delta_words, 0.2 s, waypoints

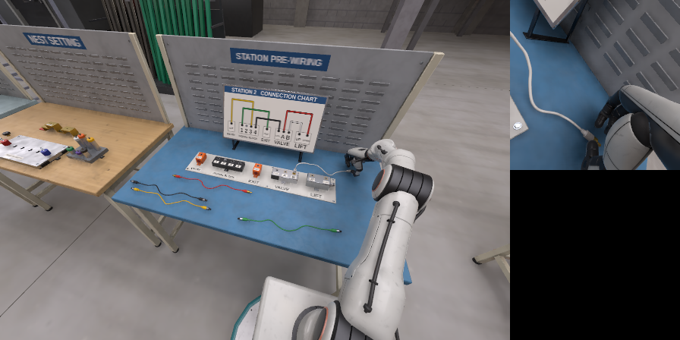R 559 765 732, 14 99 1, -10 0 100, 15, tips 24 41 155, 24 92 157, 9 62 105, -14 57 94, -31 55 85. Base. Camera 780, 0 72 69, 100 0 0

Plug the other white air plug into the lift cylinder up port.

R left 4 down 14 near 1 tipleft 1 open 1t500500500i500500500m500500500r500500500l500500500 B500500500
